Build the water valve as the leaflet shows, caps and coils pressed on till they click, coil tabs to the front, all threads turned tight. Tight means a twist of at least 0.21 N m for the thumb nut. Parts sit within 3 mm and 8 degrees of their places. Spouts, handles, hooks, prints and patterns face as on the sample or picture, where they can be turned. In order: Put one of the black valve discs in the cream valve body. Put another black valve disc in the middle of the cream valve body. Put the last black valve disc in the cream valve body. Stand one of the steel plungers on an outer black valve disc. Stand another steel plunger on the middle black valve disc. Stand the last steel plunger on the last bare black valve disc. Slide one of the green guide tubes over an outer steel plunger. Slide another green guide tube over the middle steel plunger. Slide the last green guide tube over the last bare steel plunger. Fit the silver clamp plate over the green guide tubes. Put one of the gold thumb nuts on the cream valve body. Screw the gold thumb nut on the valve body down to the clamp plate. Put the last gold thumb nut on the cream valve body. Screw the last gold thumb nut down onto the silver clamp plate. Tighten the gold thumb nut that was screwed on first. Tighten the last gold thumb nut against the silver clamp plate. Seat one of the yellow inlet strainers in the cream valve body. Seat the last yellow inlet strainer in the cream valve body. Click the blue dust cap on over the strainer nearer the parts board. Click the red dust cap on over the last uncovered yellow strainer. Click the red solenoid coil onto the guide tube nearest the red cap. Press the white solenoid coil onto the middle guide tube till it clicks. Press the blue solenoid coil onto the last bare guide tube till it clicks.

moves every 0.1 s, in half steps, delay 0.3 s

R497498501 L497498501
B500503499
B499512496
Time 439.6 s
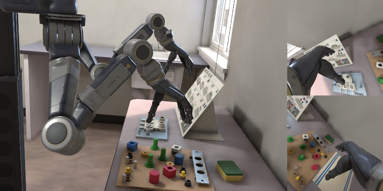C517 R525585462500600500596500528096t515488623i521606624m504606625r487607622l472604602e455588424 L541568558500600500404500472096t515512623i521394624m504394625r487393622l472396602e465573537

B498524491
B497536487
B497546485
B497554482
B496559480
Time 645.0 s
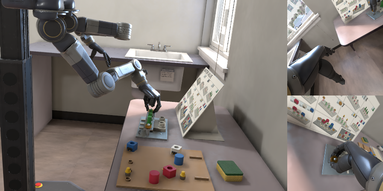C517 R519629609500600500591500459020t514529623i524563625m505566625r490543556l478541551e461585548 L436593699500600500401500489096t515512623i521394624m504394625r487393622l472396602e472537662

R500498496500502500500
R500498496500516500500
R500498496500530500500
R499498497500536500500
R497496497500536500500
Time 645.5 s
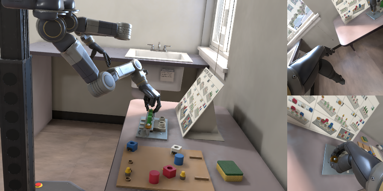C517 R519629609500600500591500458020t514529623i524563625m506566625r490543556l478541551e461585549 L436593699500600500401500489096t515512623i521394624m504394625r487393622l472396602e472537662

R497496497500522500500
hold
hold
R500498496500476500500
R500498496500454500500
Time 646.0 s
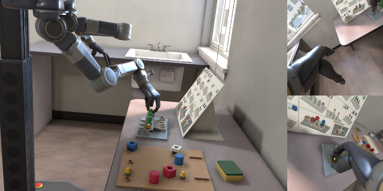C517 R519629609500600500577500437020t514529623i524563625m506566624r490543556l478541551e462582556 L436593699500600500401500489096t515512623i521394624m504394625r487393622l472396602e472537662

R499496497500466500500
R498498499500488500500
Rt505532487i497484494m500488495
hold
R498496499t503524491i498488496m500490496
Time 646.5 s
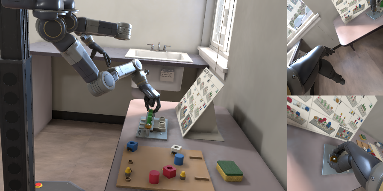C517 R519629609500600500589500455020t519529624i524563625m505564624r490543556l478541551e460585550 L436593698500600500401500489096t515512623i521394624m504394625r487393622l472396602e472537662

R499496497500496500500t501508498i499495499m500496499
R497496497500492500500t500499500i501500500m500500499
R497496497t500498500i500502500m500502500
Rt500497500i500503500m500503500
Rt500496500i499504500m500504500
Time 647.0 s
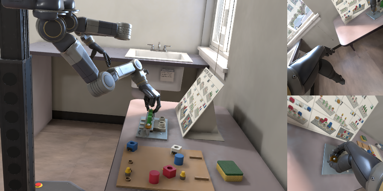C517 R519629609500600500590500457021t519529624i523564625m505565625r490543556l478541551e460585549 L436593699500600500401500489096t515512623i521394624m504394625r487393622l472396602e472537662

Rt498494500i500506500m501506500r500498504l500499501
Rt497495500m501504500r500499504l501498505
Rr500498507l500499504
Rt498499500r500500504l500499503
Rr500500503l500500502
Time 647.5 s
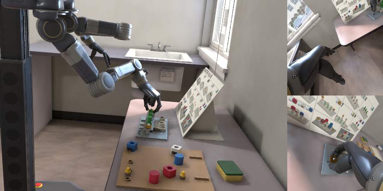C517 R519629609500600500591500459032t519523624i523570625m505570625r490542557l478541551e460585549 L436593699500600500401500489096t515512623i521394624m504394625r487393622l472396602e472537662

R499498497r500500502
R500498496r500500502l501500502
Rr500500502
Rl500500502
Rr500499501
Rr500499501l500500501
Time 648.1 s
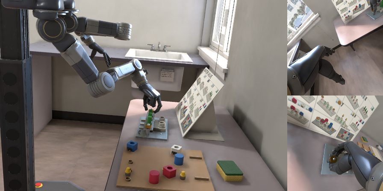C517 R519629609500600500591500459037t515520624i524572625m506572625r490541564l478540557e460586549 L436593699500600500401500489096t515512623i521394624m504394625r487393622l472396602e472537662

R499500497502476501500
R499502497502432501500e490522436
R497502497500402500500
R497500497501394498500
R498496499503416499500
R497496501503460499500
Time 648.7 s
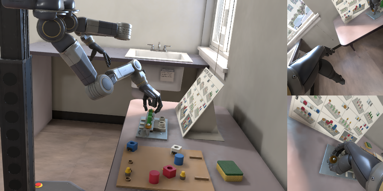C517 R519629609499600500598501482037t515520624i524573625m506572625r490540566l478539559e459588542 L436593699500600500401500489096t515512623i521394624m504394625r487393622l472396602e472537662

R497498503
hold
R498500499500500500500t500503500i500496500m500497500
Rt500504500i500495500m500496500
Ri500495500
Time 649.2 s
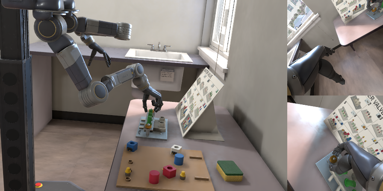C517 R519629609500600500592500539037t515520624i524573625m506572625r490540566l478539559e456591530 L436593699500600500401500489096t515512623i521394624m504394625r487393622l472396602e472537662

Rt499503500i500495500m500496500
Rt499503500i500495500m500496500
Rt500503500i500495500
Rt500503500i499500500m500501500
Rt500503500
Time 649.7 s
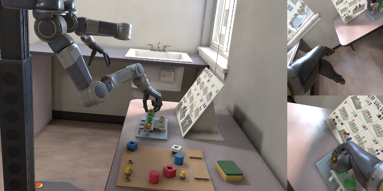C517 R519629609500600500592500539028t515524624i524567625m506568625r490540566l478539559e456591530 L436593699500600500401500489096t515512623i521394624m504394625r487393622l472396602e472537662

Rt501505499i499495499m500497499
Rt502517495i499487497m500490497r500500497l501500498
Rt503529489i498481494m500484494
R499498497t503531487i497481493m500484493r500500497l501500497
R499498497500502500500t503532487i497481493m499484494r500500497
R499498497500514500500r500500497l500500498e509496505
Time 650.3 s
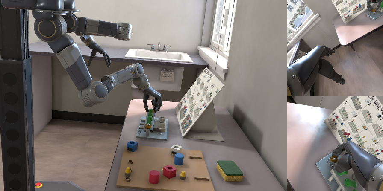C517 R519629609500600500592500539022t515528624i524564626m506566625r490540565l479539559e456591530 L436593699500600500401500489096t515512623i521394624m504394625r487393622l472396602e472537662

R499498497500526500500r500500497l500500498
R499498497500532500500i496483493m500483493r500500497l500501498
R499498497500532500500t505529488i496485494m500484493l500501498
R500498496500532500500t508532486i496484493m499482492r500501497l500501498
R500498494500532500500l500501498
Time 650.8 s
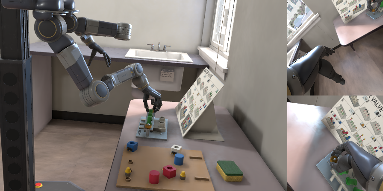C517 R519629609500600500596500530019t513529624i525561625m506566625r490540561l479540555e457591532 L436593699500600500401500489096t515512623i521394624m504394625r487393622l472396602e472537662

R500498494500534500500t511532487i497484494
R500498494498532499500r499501499l500501499
R500498494498520499500t514532487
hold
Rt517532487r500502499
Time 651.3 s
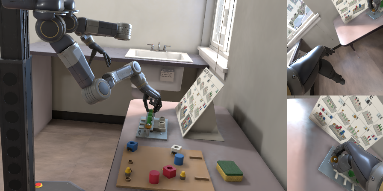C517 R519629610500600501600500500018t508530623i524561625m505566625r490541557l478541552e458590538 L436593699500600500401500489096t515512623i521394624m504394625r487393622l472396602e472537662

hold
R501498492499498502500t518532486
R501498492499476502500
R501498492500456500500
R500498494501468498500t517533486i496483493
